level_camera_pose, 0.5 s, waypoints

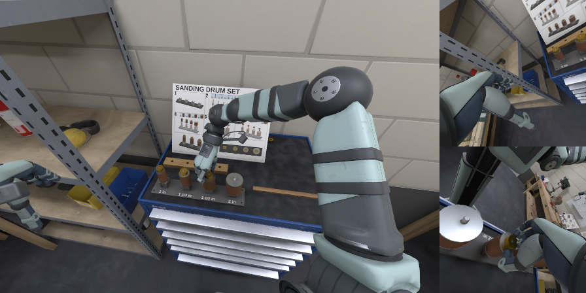R -37 449 337, 0 100 -1, -52 -1 -86, 21, tips 13 16 90, 14 62 92, 6 37 62, -8 34 55. L -317 277 155, 0 100 1, 39 1 -92, 81, tips 13 10 103, 18 -89 104, 3 -89 105, -11 -90 102. Base. Camera 549, 0 68 73, 100 0 0
R491612334500600499448499414021t500500500i500500500m500500500r500500500 L421569289500600501539501408081t500500500i500500500m500500500r500500500 B500500500

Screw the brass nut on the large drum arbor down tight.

R491612334500600499448499414013t501505500i500493500 L421569289500600500539500408081
